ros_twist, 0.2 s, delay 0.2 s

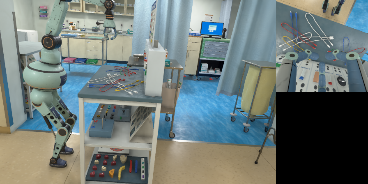R 438 -45 1172, 0 0 -100, 23 97 0, 21, tips 0 -18 132, 16 9 133, -16 9 133. Base. Camera 674 -1703 1336, 1 94 -33, 100 1 7

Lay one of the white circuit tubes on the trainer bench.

twist: {linear: {x: 0.028, y: -0.120, z: -0.219}, angular: {x: -0.01, y: -0.01, z: -0.71}}
gripper: {position: 0.021}
thumb: {thumb_x: 0.000, thumb_y: 0.000, thumb_z: 0.000}
index: {index_x: 0.000, index_y: 0.000, index_z: 0.000}
middle: {middle_x: 0.000, middle_y: 0.000, middle_z: 0.000}
cmd_vel: {linear: {x: 0.000, y: 0.000}, angular: {z: 0.00}}
